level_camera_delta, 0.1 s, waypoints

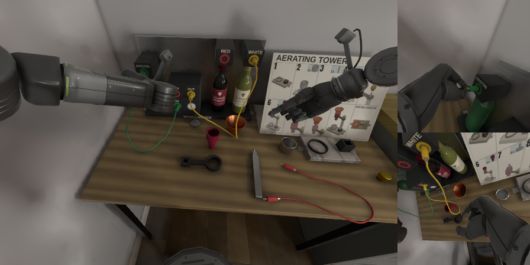R 215 298 357, -89 42 -18, 21 72 66, 17, tips 15 24 125, 15 70 125, 6 43 74, -10 41 66, -22 39 60. L -210 304 545, -12 48 87, 94 32 -5, 0, tips 10 -41 124, 17 -50 125, 6 -45 63, -10 -42 56, -22 -41 51. Base. Head -7 44. Camera 1350, 1 73 68, 100 -1 0

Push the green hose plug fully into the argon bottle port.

R501501502499501500501t500499500i500500500m500499499r500500499l500500500 L504498509500501499500t506495497i501504497m500501504r500500502l501501503 B500500500 E496499
